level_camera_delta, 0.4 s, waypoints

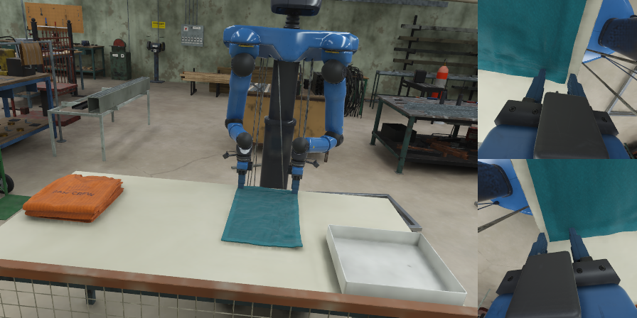R 58 709 1580, 0 100 0, -12 0 -99, 46. L 315 708 1553, 0 100 0, 12 0 99, 46. Base. Camera 736, 2 35 94, 100 -6 0

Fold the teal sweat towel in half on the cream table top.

R501514500500500500500 L499513500 B500500500
